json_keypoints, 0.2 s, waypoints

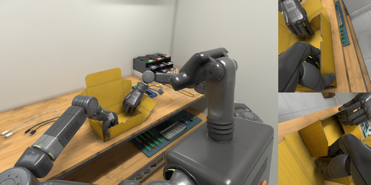R 578 -90 841, 30 10 -95, -33 94 -1, 0, tips 20 41 123, 21 54 127, 3 47 122, -12 44 119, -27 48 109. L 495 92 862, 0 0 -100, -30 95 0, 25, tips 22 -28 123, 20 -65 125, 4 -72 124, -12 -74 122, -28 -67 109. Base. Camera -29 392 1384, 66 -59 -47, -66 -75 3
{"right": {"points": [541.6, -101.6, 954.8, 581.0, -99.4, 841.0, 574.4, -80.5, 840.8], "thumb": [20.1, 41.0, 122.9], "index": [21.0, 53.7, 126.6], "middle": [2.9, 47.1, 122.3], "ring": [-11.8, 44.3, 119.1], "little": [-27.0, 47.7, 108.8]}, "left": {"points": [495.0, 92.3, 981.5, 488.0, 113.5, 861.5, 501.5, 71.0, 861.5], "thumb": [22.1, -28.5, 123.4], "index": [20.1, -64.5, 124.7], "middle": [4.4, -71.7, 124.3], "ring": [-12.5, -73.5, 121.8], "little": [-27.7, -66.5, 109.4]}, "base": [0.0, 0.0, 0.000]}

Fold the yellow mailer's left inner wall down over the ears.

{"right": {"points": [542.9, -101.4, 954.4, 582.1, -99.1, 840.5, 575.5, -80.3, 840.4], "thumb": [20.1, 40.0, 122.9], "index": [21.0, 54.7, 126.6], "middle": [2.9, 48.1, 122.3], "ring": [-11.8, 45.3, 119.1], "little": [-27.0, 48.7, 108.8]}, "left": {"points": [496.0, 92.3, 981.2, 491.2, 106.5, 861.2, 500.2, 78.2, 861.2], "thumb": [16.1, -33.2, 122.3], "index": [21.0, -62.6, 124.3], "middle": [4.4, -71.5, 124.2], "ring": [-12.5, -72.8, 121.7], "little": [-27.6, -66.4, 109.4]}, "base": [0.3, 0.0, 0.000]}
